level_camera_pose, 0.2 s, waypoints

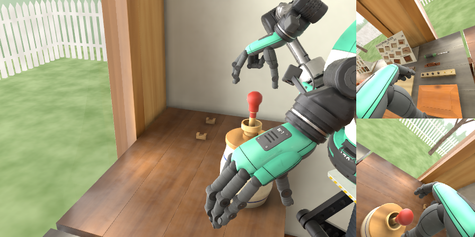R 207 271 813, 0 100 1, -88 0 47, 90, tips 15 -6 124, 24 100 125, 6 100 126, -10 40 66, -21 39 60. L 106 315 370, 0 100 0, 98 0 18, 96, tips 15 12 123, 21 -106 124, 4 -106 125, -13 -107 122, -28 -104 102. Base. Camera 652, 0 42 91, 100 1 0
R552568453500600501412500547090t500500500i500500500m500500500r500500500l500500500 L527579343500600500598500518096t500500500i500500500m500500500r500500500l500500500 B500500500

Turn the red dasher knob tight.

R553566456500600501402500518090t499501500m500501500r500500499
